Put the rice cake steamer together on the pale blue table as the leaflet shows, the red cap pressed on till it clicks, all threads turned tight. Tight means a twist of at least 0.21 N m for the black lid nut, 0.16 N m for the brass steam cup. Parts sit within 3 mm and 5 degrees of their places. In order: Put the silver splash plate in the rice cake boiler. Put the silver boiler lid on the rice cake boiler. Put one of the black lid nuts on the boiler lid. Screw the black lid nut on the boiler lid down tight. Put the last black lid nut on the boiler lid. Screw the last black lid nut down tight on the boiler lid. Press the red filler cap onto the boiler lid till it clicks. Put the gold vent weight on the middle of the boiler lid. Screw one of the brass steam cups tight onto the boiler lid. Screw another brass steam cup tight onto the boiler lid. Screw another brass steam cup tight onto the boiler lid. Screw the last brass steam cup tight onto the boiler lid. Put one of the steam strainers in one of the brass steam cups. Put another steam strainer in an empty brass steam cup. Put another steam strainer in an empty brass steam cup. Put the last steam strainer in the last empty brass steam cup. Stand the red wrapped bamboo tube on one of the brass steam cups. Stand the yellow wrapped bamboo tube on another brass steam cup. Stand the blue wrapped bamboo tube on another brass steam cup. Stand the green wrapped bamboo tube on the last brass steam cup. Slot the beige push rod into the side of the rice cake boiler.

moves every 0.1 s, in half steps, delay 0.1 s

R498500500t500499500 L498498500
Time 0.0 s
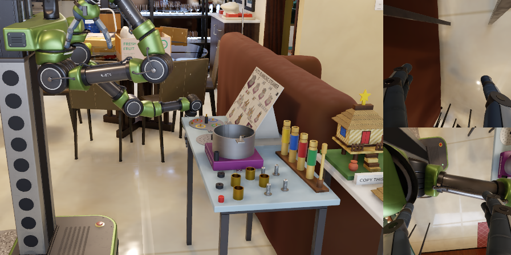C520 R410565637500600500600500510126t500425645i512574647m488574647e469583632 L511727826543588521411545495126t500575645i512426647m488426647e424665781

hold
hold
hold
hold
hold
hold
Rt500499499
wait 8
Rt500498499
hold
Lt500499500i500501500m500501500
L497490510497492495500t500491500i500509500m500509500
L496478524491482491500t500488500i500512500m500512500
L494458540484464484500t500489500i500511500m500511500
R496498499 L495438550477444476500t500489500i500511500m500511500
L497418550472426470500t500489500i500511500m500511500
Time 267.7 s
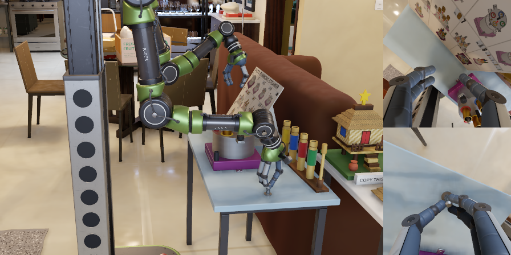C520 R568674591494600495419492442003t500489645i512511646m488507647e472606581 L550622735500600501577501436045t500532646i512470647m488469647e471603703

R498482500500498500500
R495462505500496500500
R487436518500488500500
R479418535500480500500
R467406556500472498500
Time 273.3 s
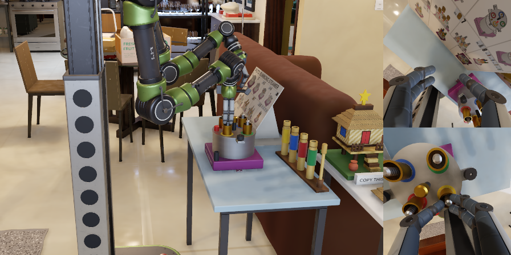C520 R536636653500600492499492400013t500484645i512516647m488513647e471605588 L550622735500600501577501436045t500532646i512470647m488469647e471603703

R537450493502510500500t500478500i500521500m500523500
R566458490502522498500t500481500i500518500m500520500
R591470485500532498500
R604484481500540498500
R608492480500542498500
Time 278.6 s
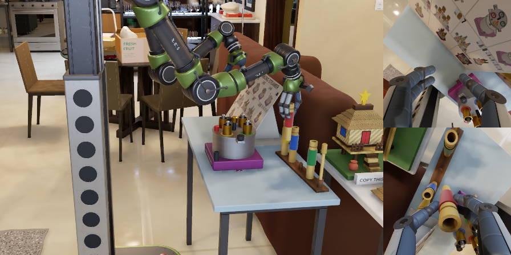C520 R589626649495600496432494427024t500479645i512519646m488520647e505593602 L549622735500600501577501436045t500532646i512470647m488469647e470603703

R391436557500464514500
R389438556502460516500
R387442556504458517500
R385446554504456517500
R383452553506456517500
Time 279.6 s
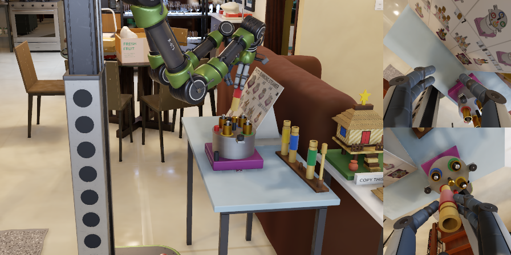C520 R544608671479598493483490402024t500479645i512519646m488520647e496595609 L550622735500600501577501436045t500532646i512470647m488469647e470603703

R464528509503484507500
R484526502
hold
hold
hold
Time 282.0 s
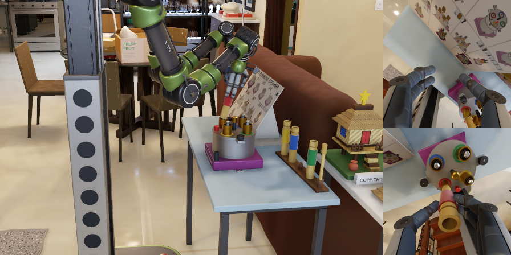C520 R539617673477597493491491401024t500479645i512519646m488520647e492597607 L550622735500600501577501436045t500532646i512470647m488469647e470603703

R488508496501500490500
R484504496502500486500
R482502495502500484500
R482502495502500484500
R482502497502500486500
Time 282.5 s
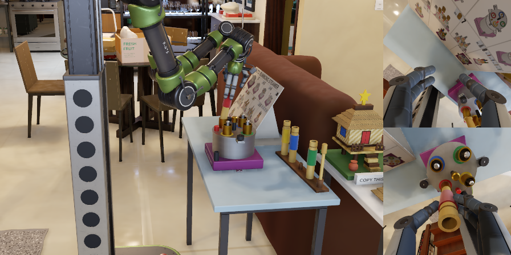C520 R537618673484599494490492401024t500479645i512519646m488520647e488599605 L549622735500600501577501436045t500532646i512470647m488469647e470603703

R482504497502500486500
R482504497502500486500
R482506495500500486500
R482506495500500486500
R486506496502500488500
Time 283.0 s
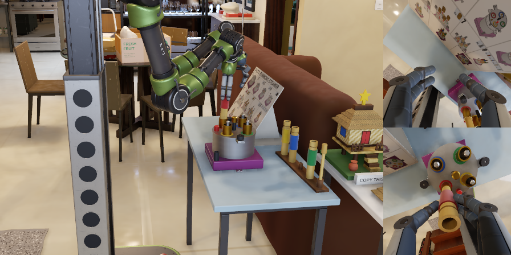C520 R534620672495600495489494401024t500479645i512519646m488520647e482602602 L550622735500600501577501436045t500532646i512470647m488469647e471603703

R490510497
R496510497
R498514498
R498510498
hold
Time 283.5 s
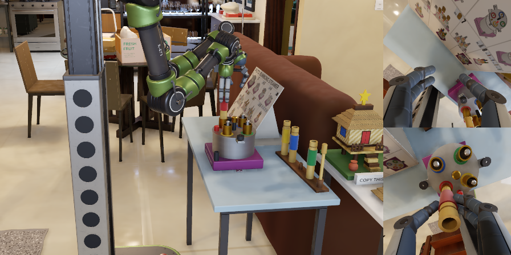C520 R533622672498600495489495401024t500479645i512519646m488520647e479603600 L550622735500600501577501436045t500532646i512470647m488469647e471603703

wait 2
Rt500510497i500492498m500491497
Rt500502500i500499500m500498500
Rt500499500i500501500m500501500
R498496498t500498500i500502500m500502500
R498482498t500497500i500503500m500503500
R498464498t500494500i500507500m500507500
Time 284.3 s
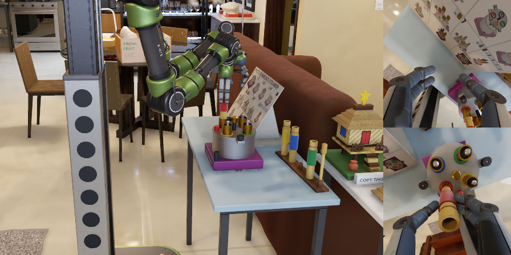C520 R533622672498600495489495401029t500476645i512522647m488523647e479603600 L550622735500600501577501436045t500532646i512470647m488469647e471603703

R500442498t500485500i500515500m500515500
R505432495i500514500m500514500
R526440492500502500500
R550460487500504500500
R583486486500508500500
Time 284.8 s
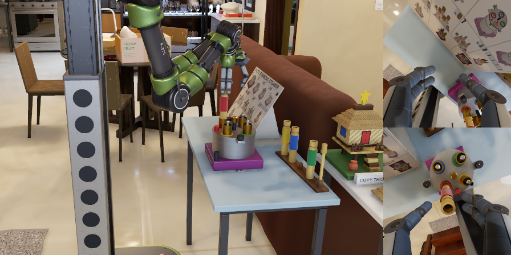C520 R535611672499600496488495401058t500462645i512537647m488537647e483601603 L549622735500600501577501436045t500532646i512470647m488469647e471603703

R605508485500512500500
R621524488500514500500
R626536492500514500500
R628544497500516500500
R625548500500518498500
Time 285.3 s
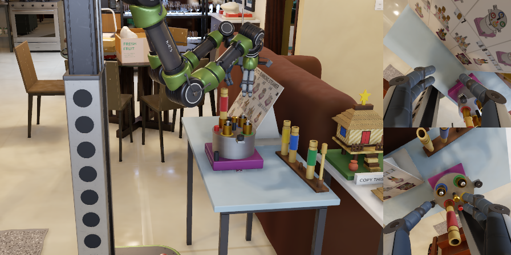C520 R561615670497600495479495402059t500461645i512537647m488538647e497595607 L550622735500600501577501436045t500532646i512470647m488469647e470603703

R625552504500522498500
R622556508500526498500
R622558512501532496500
R615560515501536496500
R598558519501540496500
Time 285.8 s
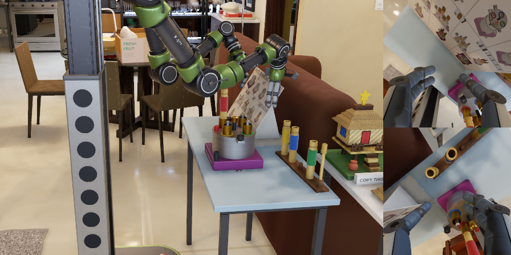C520 R587627672496600495460494408059t500461645i512537647m488538647e511586612 L550622735500600501577501436045t500532646i512470647m488469647e470603703

R578554520501538496500
R550544516501532496500
R529534510501524496500
R511520506
hold
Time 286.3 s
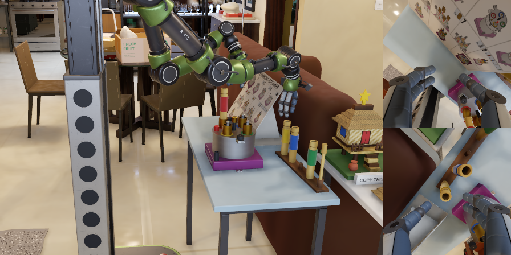C520 R598636674496600496442494419059t500461645i512537647m488538647e517580615 L550622735500600501577501436045t500532646i512470647m488469647e470603703

hold
hold
R498514500t500504500i500496500m500495500
R500528502t500505500i500495500
R500548502t500505500i500495500m500495500
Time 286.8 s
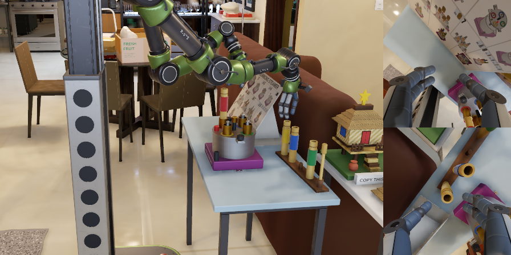C520 R599639675497600496441495419054t500464645i512535647m488535647e517580616 L550622735500600501577501436045t500532646i512470647m488469647e470603703

R498560500t500505500i500495500m500494500
R498568498t500505500i500495500m500494500
R498568498t500505500i500495500m500494500
R498558498t500505500i500494500m500494500
R496546497t500505500i500494500m500494500
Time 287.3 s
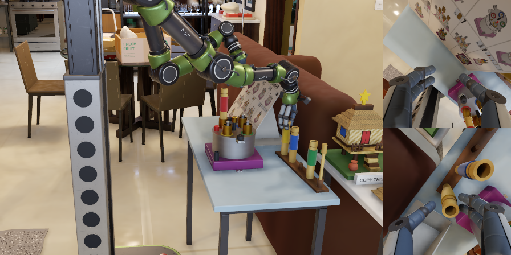C520 R599651675496600496441495419041t500470646i512529647m488528647e518578617 L550622735500600501577501436045t500532646i512470647m488469647e470603703

R496528497t500505500i500494500m500494500
Rt500505500i500494500m500494500
Rt500505500i500494500m500494500
Rt500505500i500494500m500494500
Rt500503499i500497499m500496499
R498498498t500510496i500493497m500492496
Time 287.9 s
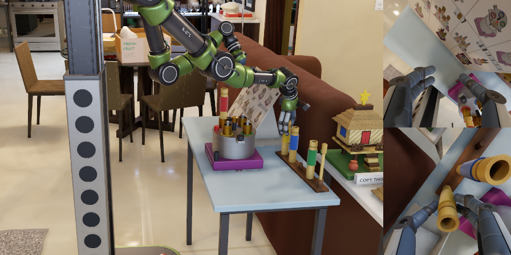C520 R599656675497600496441495419026t500477646i512520647m488520648e520577618 L549622735500600501577501436045t500532646i512470647m488469647e470603703

Rt500516494i500489496m500488495
Rt500517493i500487495m500486495
hold
Rt500516494
hold
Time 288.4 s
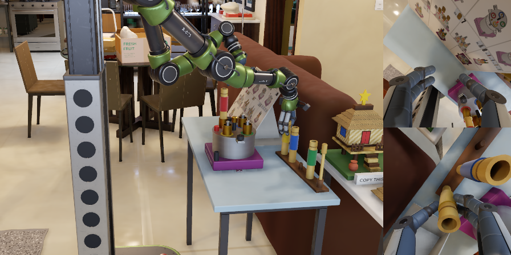C520 R599656675497600496441495419023t500479644i512520646m488519647e520576618 L550622735500600501577501436045t500532646i512470647m488469647e470603703

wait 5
R496478497
R496458497
R494430497
R488408496
R467394491
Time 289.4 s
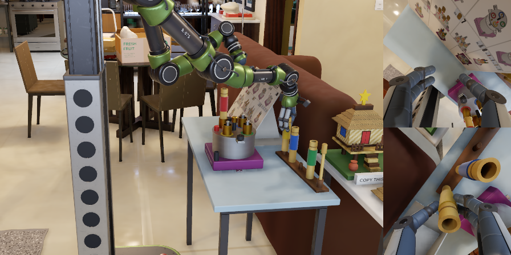C520 R599650675497600496441495419023t500479644i512520646m488519647e518578617 L550622735500600501577501436045t500532646i512470647m488469647e470603703

R444390486500498500500
R421394476500496502500
R406400468502494502500
R397408460505488505500
R391416456509482507500
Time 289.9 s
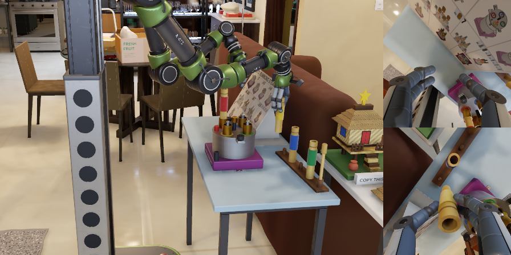C520 R586627672497600497443496418023t500479644i512520646m488519647e506590610 L549622735500600501577501436045t500532646i512470647m488469647e470603703

R388424449511478510500
R387432445513476510500
R385438441515476510500
R384446436515476508500
R383454432515478508500
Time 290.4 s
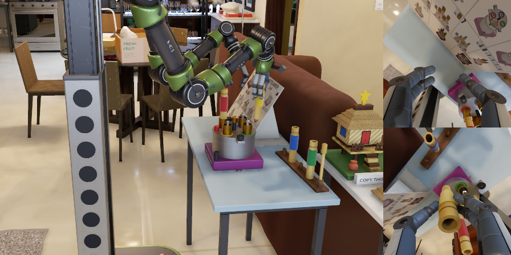C520 R565613663493600505455501411023t500479644i512520646m488519647e496597603 L550622735500600501577501436045t500532646i512470647m488469647e470603703

R385466428515480508500
R399484430513484508500
R420504440509488507500
R448524458505492505500
R471534476503496505500
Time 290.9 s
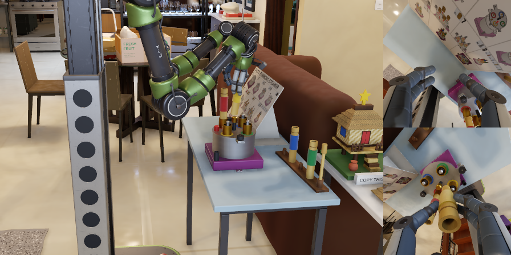C520 R542608649488598514467509406023t500479644i512520646m488519647e480604590 L549622735500600501577501436045t500532646i512470647m488469647e471603703

R488528488
hold
hold
hold
hold
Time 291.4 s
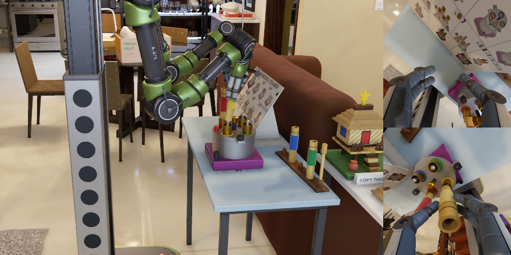C520 R539612647486598515468510406023t500479644i512520646m488519647e477605588 L550622735500600501577501436045t500532646i512470647m488469647e471603703

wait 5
Rt500515495i500487495m500485494
R496504499
R496508499
R494512499
R496512499
R494514501
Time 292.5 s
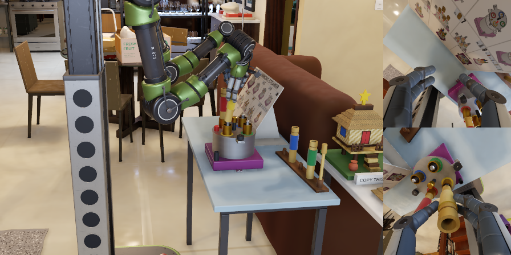C520 R539613647486598515468510406023t500478645i512519646m488519646e476605588 L550622735500600501577501436045t500532646i512470647m488469647e471603703

R496514501
R494514501
R496512501
hold
R498504500
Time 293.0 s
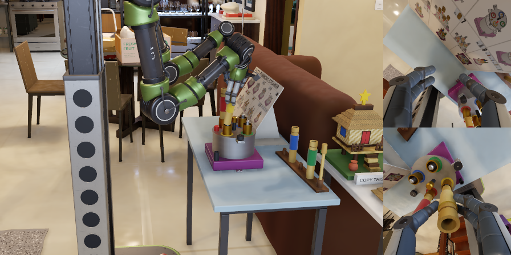C520 R538616648486598515468509406023t500478645i512519646m488519646e474605587 L550622735500600501577501436045t500532646i512470647m488469647e471603703

R498500498
R501500494
R501502492
R501506494498500498500
R496508499495500495500
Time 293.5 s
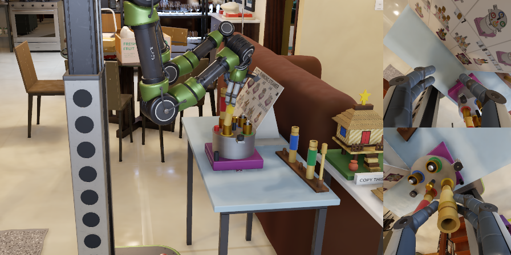C520 R539617647486598515468510406023t500478645i512519646m488519646e474605587 L550622735500600501577501436045t500532646i512470647m488469647e471603703

R493506507491500493500
R490504511489500492500
R488502512489500492500
R488502510487500492500
R490502511487500492500
